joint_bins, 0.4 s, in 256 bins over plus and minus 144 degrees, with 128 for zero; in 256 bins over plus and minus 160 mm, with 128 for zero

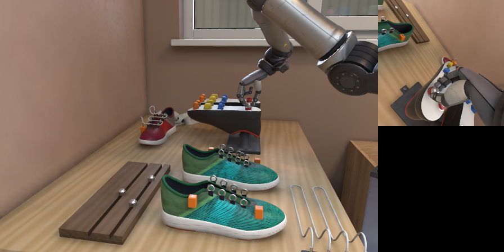R joints 146 39 -119 124 93 -79 -129, -1 -508 174, 0 0 -100, 65 -76 0, 11, tips 13 27 104, 20 51 105, 5 51 105, -9 34 52. Torso joints 743. Base. Camera 855 112 382, -66 -70 -27, -73 68 0

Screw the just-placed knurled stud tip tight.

118 116 139 136 136 155 166 0 128 128 128 128 128 128 128 128 128 128 129 126 128 128 128 128
